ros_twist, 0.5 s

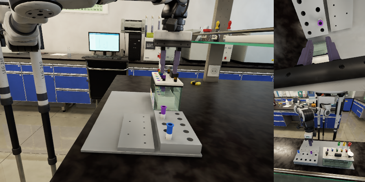R 777 63 208, 0 0 -100, -95 -30 0, 30. Base. Camera 845 -494 302, -29 91 -30, 95 31 4

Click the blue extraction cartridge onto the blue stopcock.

twist: {linear: {x: 0.048, y: -0.186, z: -0.118}, angular: {x: 0.00, y: 0.00, z: 0.00}}
gripper: {position: 0.030}
cmd_vel: {linear: {x: 0.000, y: 0.000}, angular: {z: 0.000}}
